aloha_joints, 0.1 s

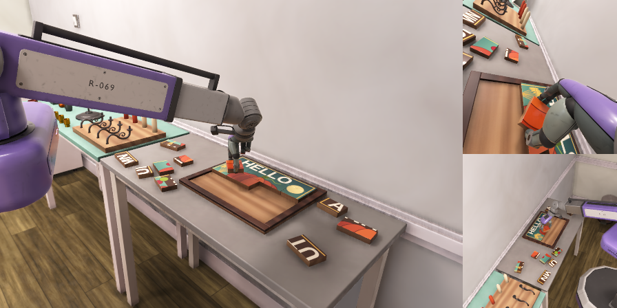R joints -14 72 118 38 -58 -77, 620 247 807, 0 1 -100, 29 96 1, 58, tips 15 10 122, 23 84 123, 6 84 123, -8 28 65, -17 31 57. Torso joints 692. Base. Camera 230 -632 1258, 36 84 -40, 92 -39 2
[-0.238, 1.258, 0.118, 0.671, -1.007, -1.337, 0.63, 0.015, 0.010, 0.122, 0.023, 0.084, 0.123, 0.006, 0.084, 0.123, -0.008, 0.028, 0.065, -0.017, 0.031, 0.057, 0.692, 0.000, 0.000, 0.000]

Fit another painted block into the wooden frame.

[-0.153, 1.277, 0.167, 0.684, -1.258, -1.643, 0.47, 0.016, 0.022, 0.121, 0.023, 0.077, 0.123, 0.006, 0.078, 0.122, -0.008, 0.028, 0.065, -0.016, 0.030, 0.058, 0.692, 0.000, 0.000, 0.000]
